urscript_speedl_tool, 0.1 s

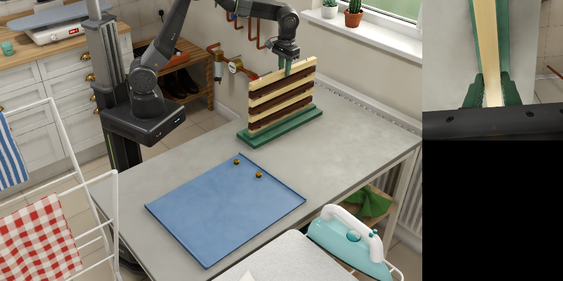R 264 875 1611, 0 100 0, -59 0 81, 25. Base. Camera 1146, -2 60 80, 100 4 0

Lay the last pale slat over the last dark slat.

speedl(in_tool([0.000, 0.000, 0.000, 0.00, 0.00, 0.00]), a=5)
rq_move(182)
set_base([0.000, 0.000, 0.00])
